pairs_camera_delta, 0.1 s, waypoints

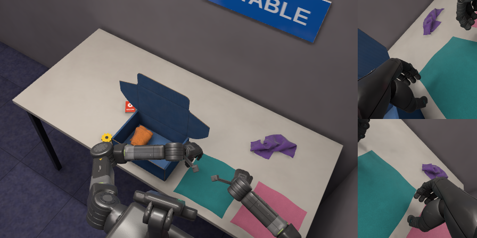R 246 287 1531, -3 57 82, 38 -76 53, 40, tips 15 19 124, 21 74 125, 4 74 125, -12 75 122, -28 77 109. L 63 189 1574, -2 57 82, -72 57 -41, 41, tips 15 -19 124, 21 -74 125, 4 -74 125, -13 -75 122, -28 -77 109. Base. Camera 2297, 4 -59 -81

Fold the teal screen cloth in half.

R: position x=-2 y=+14 z=+25 rotation rx=-1.8 ry=-1.4 rz=-1.1 thumb thumb_x=+0 thumb_y=+0 thumb_z=+0 index index_x=+0 index_y=+0 index_z=+0 middle middle_x=+0 middle_y=+0 middle_z=+0 ring ring_x=+0 ring_y=+0 ring_z=+0 little little_x=+0 little_y=+0 little_z=+0 | L: position x=+0 y=+19 z=+27 rotation rx=-0.2 ry=+1.1 rz=+1.9 grip=-1 thumb thumb_x=+0 thumb_y=+0 thumb_z=+0 index index_x=+0 index_y=+0 index_z=+0 middle middle_x=+0 middle_y=+0 middle_z=+0 ring ring_x=+0 ring_y=+0 ring_z=+0 little little_x=+0 little_y=+1 little_z=+0 | base forward=+0 left=-1 turn_left=+0.0
